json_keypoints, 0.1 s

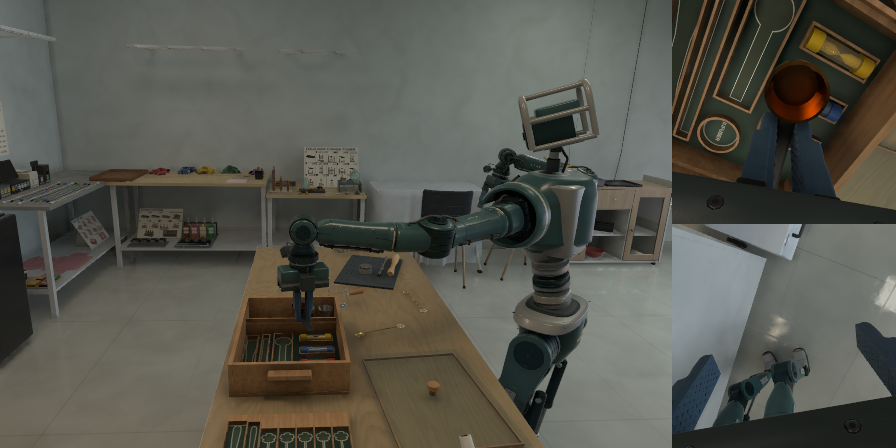R 375 -377 1162, 21 11 -97, -19 -97 -15, 110. L 310 756 1083, 0 0 -100, -50 -87 0, 13. Base. Camera -425 1490 1577, 64 -73 -25, -75 -66 2
{"right": {"points": [349.7, -390.4, 1278.8, 386.6, -313.9, 1172.0, 362.5, -440.1, 1152.4]}, "left": {"points": [309.9, 755.7, 1202.9, 301.9, 741.6, 1082.8, 318.3, 770.0, 1082.9]}, "base": [0.0, 0.0, 0.000]}

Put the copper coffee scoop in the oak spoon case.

{"right": {"points": [346.8, -389.6, 1280.2, 384.0, -313.2, 1173.4, 360.0, -439.4, 1153.8]}, "left": {"points": [307.7, 756.4, 1203.0, 303.2, 747.7, 1083.0, 313.2, 765.0, 1083.0]}, "base": [-25.6, 18.7, -0.049]}
